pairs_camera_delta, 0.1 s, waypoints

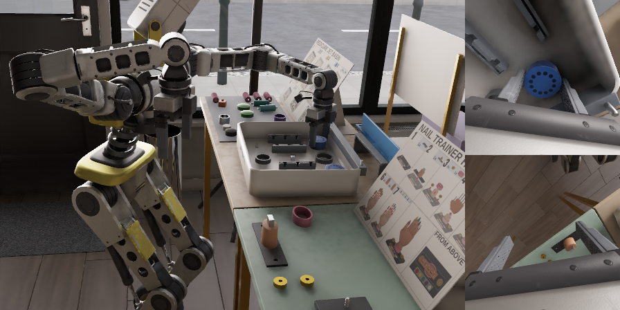R -126 -26 1189, -4 91 42, 34 -38 86, 110. L 286 -48 1791, -4 91 41, 69 -28 67, 60. Base. Camera 740, 4 -91 -42

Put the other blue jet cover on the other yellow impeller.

R: position x=+0 y=+0 z=+0 | L: position x=+1 y=+0 z=+2 rotation rx=+0.3 ry=-8.7 rz=-4.0 grip=+3
